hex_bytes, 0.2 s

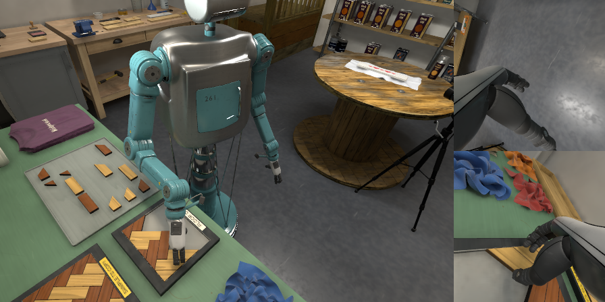R -101 830 414, 0 100 0, 4 0 -100, 45, tips 15 17 125, 24 77 126, 7 77 126. L 350 1105 1058, 2 91 41, -51 -34 79, 96, tips 15 12 123, 21 -106 124, 4 -106 125. Base. Camera 1680, 4 66 75, 100 -7 0

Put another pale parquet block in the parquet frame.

7FB7FB7F4800800800876800800800800800800800800800800800800800800800000800800800800800800800800800800800800
